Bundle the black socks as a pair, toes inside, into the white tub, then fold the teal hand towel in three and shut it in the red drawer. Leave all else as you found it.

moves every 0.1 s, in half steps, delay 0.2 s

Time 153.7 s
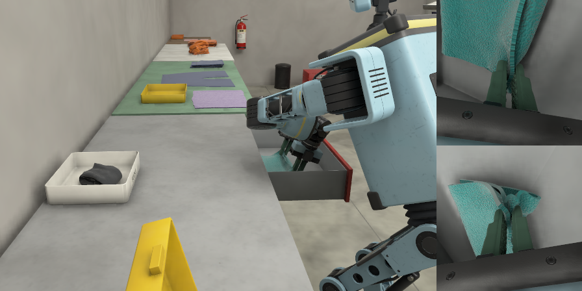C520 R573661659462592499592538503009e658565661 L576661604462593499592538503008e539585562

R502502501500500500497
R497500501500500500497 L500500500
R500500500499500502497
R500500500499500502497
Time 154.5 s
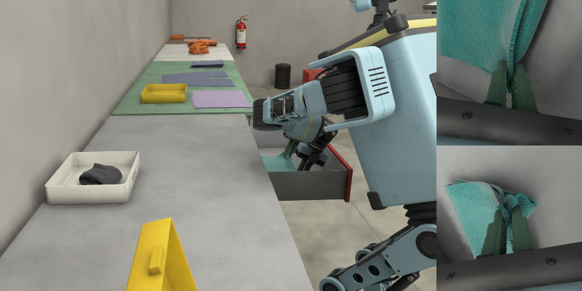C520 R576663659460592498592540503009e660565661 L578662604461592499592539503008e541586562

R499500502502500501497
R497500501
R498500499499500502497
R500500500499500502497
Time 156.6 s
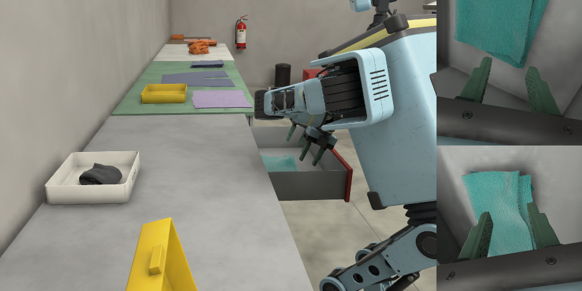C520 R582641660460592499591540503045e672552663 L585640604461592499592539503044e541574567

R511454493e522478499 L463434467501486487500e440426477
R517478491 L446450453502480480500e416458449
R517490491 L435460444504478477500
R519500490 L432466442505476475500
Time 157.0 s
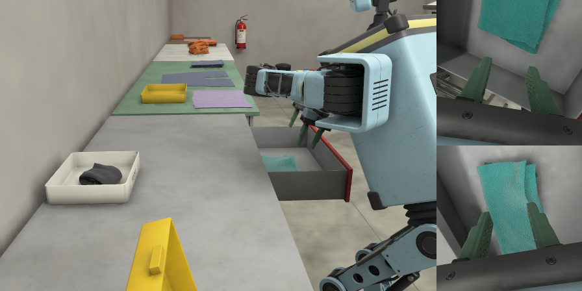C520 R585629659460592499592540504045e677546662 L578624598469595498594531512044e529558563

R522502490 L430466441505476475500
R522500490 L431466440505476475500
R522500490 L433466443506476478500
R518500492 L443470451505480480500
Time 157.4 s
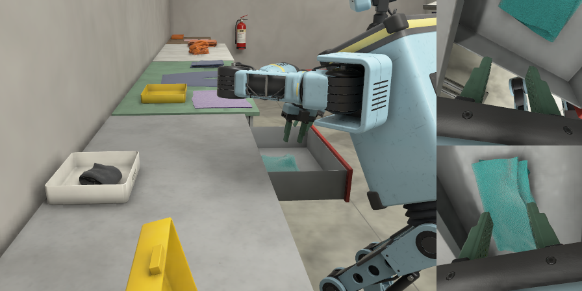C520 R589629656460592499592540503045e682546662 L563617585488599498595512530044e508556541

R513500494 L458478464502486485500
R506500497 L475488479501490491500
hold
L498500499
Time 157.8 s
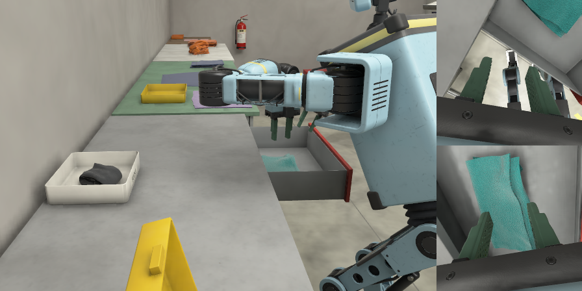C520 R592629655460592499592540503045e685546662 L554612576500600500591500542044e499556523

hold
R500500500
R509502496499500502460
R526504492499500506460
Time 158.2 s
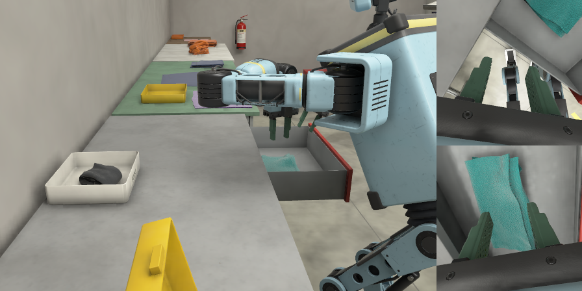C520 R592629655460592499592540503045e685546662 L553612576500600500591500542044e499556522

R548508484500500512460
R573512473500500516472
R586516467498500520500
R592518465499500522500
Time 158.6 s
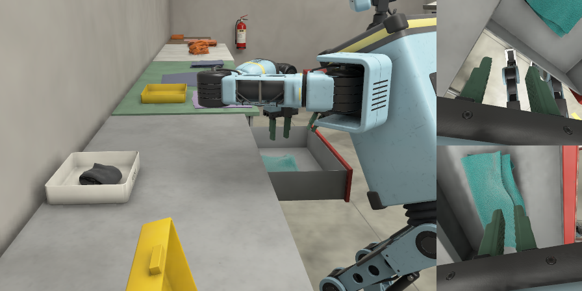C520 R602630652453588498588547503000e699550658 L553612576500600500591500542044e499556522

R584528470500500521500
R569546480499500518500
R545564489499500513500
R517572498499500509500
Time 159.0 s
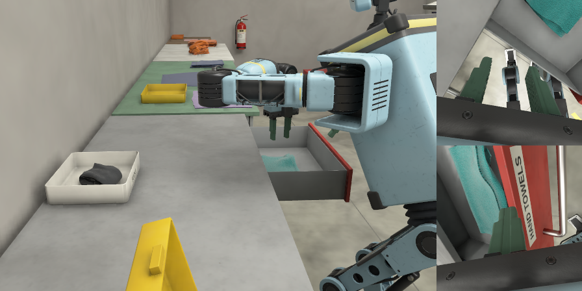C520 R620636645440580498580560503000e722556646 L554611576500600500591500542044e499556522

R491562499500500504500
R469540501
R453520498
R441508498500500500500
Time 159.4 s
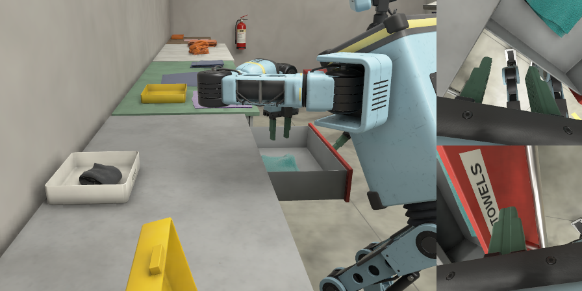C520 R620649645436577497577564502000e717561649 L553612576500600500591500542044e499556522

R429502499
R415500500
R406500499
R404500498
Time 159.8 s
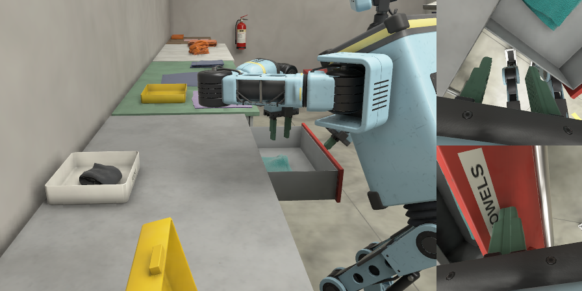C520 R605650644436577497577564502000e704565655 L554611576499600500591500542044e499556523

R406498499
R406498499
R404498498
R402498499
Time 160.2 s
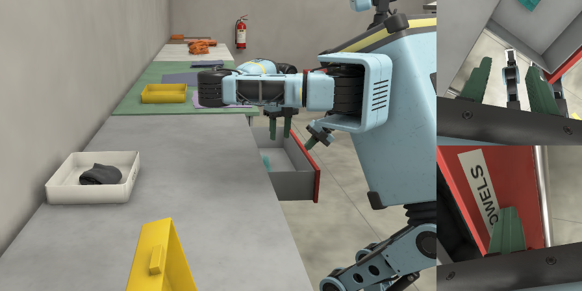C520 R584650643436577497577564502000e685570660 L554611576499600500591500542044e499556522

R403498500e411506502
R404498498e410502497
R409498498e414502492
R413496499501500503500e419502488
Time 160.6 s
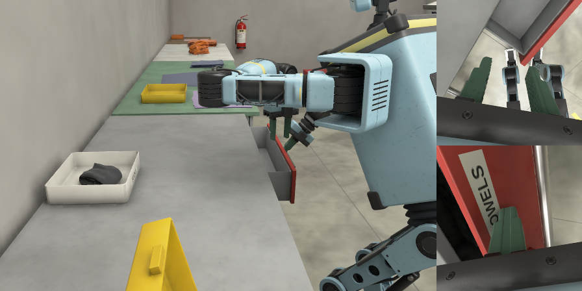C520 R563650642437577497577564503000e665572660 L554611576500600500591500542044e499556523

R425496498e432500486
R443498499
R454498499
R459498499
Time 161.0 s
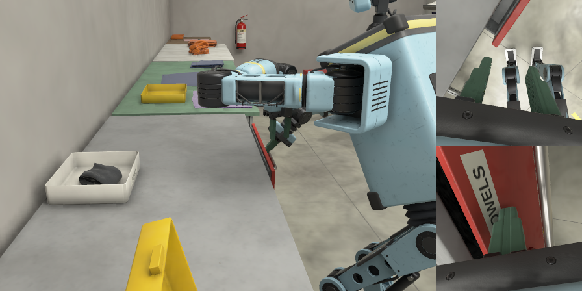C520 R547650642436577497577564503000e650572657 L553611576500600500591500542044e499556523

R466498499
R475498499
R486500501
hold
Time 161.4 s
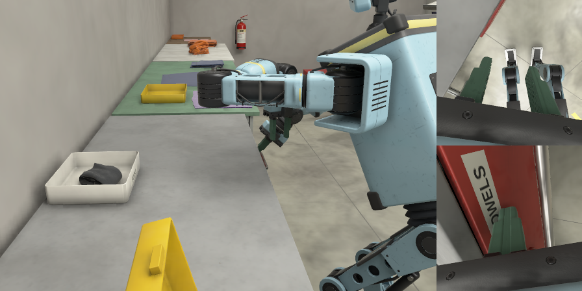C520 R540650641436577498577564503000e643572655 L553612576500600500591500542044e499556523

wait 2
R497500501
R496500500
R493500500
R493500500
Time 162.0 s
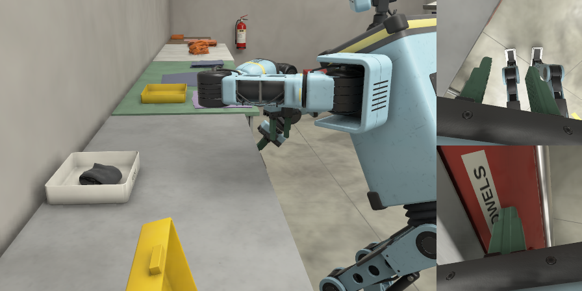C520 R539650641436577497577564503000e642572655 L554611576500600500591500542044e499556523

R493500500
R500500500500500500500
hold
hold
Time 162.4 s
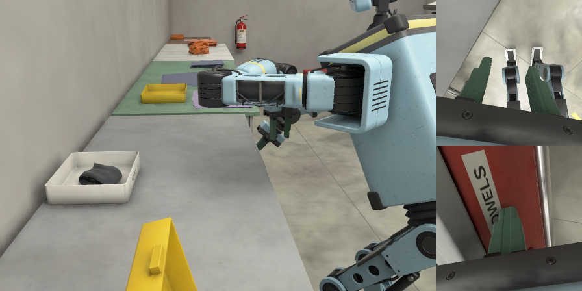C520 R538650641436577497577564503000e641572654 L554611576500600500591500542044e499556523

hold
hold
hold
R513498501499502502540
R534492501501502503540
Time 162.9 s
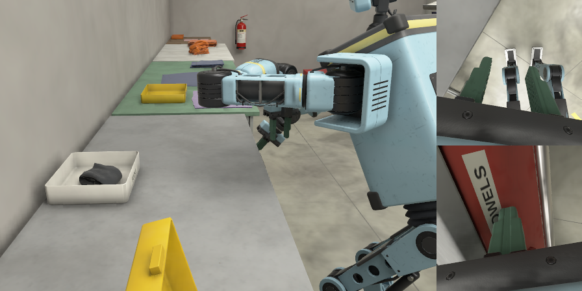C520 R538650641436577497577564503000e641572654 L553612576500600500591500542044e499556522

R559486502502500501540
R572474500500500500534
R574462496
R570450494e574468520
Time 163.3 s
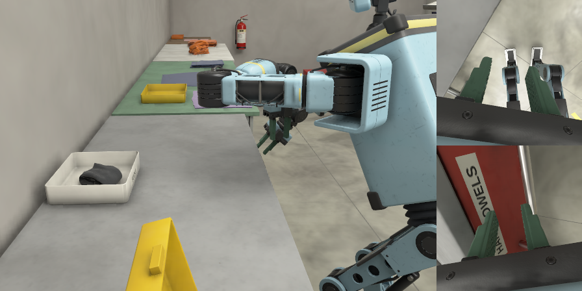C520 R549646642435576498576565503045e654571658 L553612576500600500591500542044e499556522

R567442492e567462516
R562444492e563464511
R548456493e550472506
R531472495e533482503
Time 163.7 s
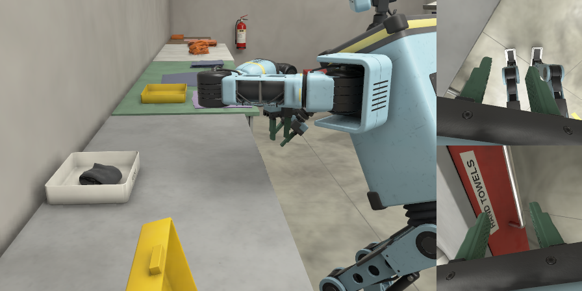C520 R564634641435576498576565503050e669564662 L553612576500600500591500542044e499556522

R515486497e513490501
hold
hold
hold
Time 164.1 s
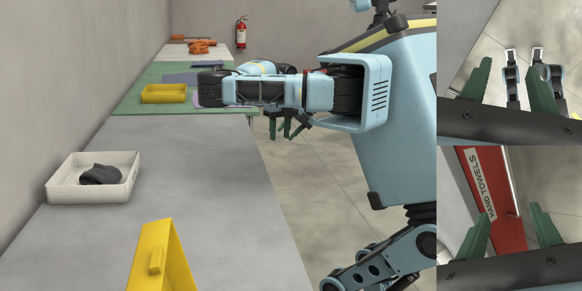C520 R568630640435576498576565503050e674562662 L553612576500600500591500542044e499556522

hold
hold
hold
hold
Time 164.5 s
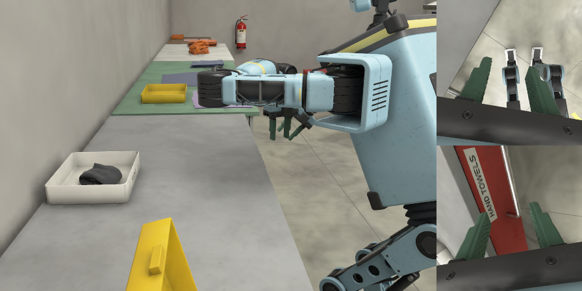C520 R568630640435576498576565503050e674562662 L553612576500600500591500542044e499556522

hold
hold
hold
hold
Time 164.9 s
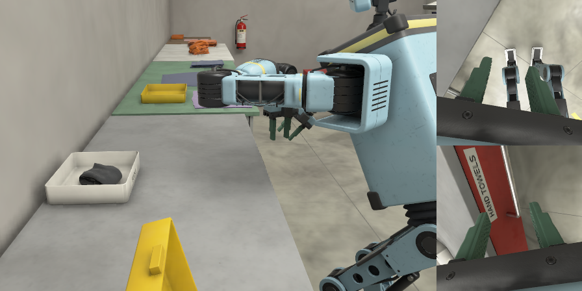C520 R568630640435576498576565503050e674562662 L553612576500600500591500542044e499556522

done
